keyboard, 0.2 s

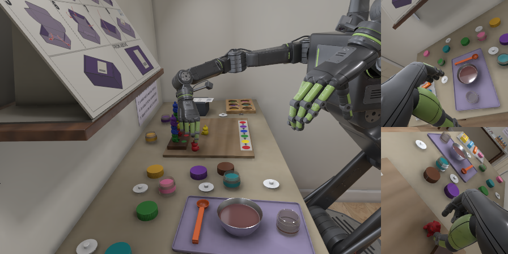R -10 388 875, 0 100 0, 19 0 -98, 21, tips 15 22 125, 15 72 126, 7 43 74, -10 41 65, -21 39 60. L 248 185 477, 0 100 0, 99 0 15, 96, tips 15 12 123, 21 -106 124, 4 -106 125, -13 -107 122, -28 -104 102. Base. Camera 458, -2 37 93, 100 6 0

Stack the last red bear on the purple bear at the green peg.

R> f17 x8 index 0 -1 0
